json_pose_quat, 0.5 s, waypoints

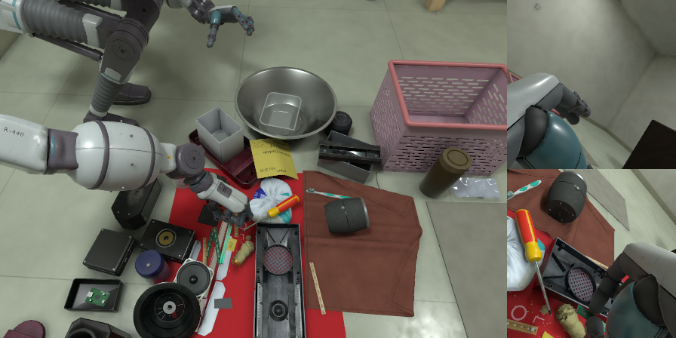R 545 -548 135, -2 -23 -97, 98 -21 2, 0, tips 24 45 134, 27 71 136, 9 55 81. L 488 55 348, 13 -98 -16, -91 -5 -40, 119, tips 21 13 152, 30 -130 154, 6 -130 154. Camera 631 -953 992, -3 57 -82, 100 6 0
{"right": {"position": [0.545, -0.548, 0.135], "rotation": [0.082, 0.773, 0.624, -0.082], "gripper": 0.000, "thumb": [0.024, 0.045, 0.134], "index": [0.027, 0.071, 0.136], "middle": [0.009, 0.055, 0.081]}, "left": {"position": [0.488, 0.055, 0.348], "rotation": [0.315, 0.456, -0.612, 0.564], "gripper": 0.119, "thumb": [0.021, 0.013, 0.152], "index": [0.030, -0.130, 0.154], "middle": [0.006, -0.130, 0.154]}}

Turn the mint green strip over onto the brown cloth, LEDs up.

{"right": {"position": [0.419, -0.514, 0.116], "rotation": [0.064, 0.791, 0.603, -0.085], "thumb": [0.025, 0.049, 0.132], "index": [0.028, 0.068, 0.134]}, "left": {"position": [0.488, 0.054, 0.348]}}
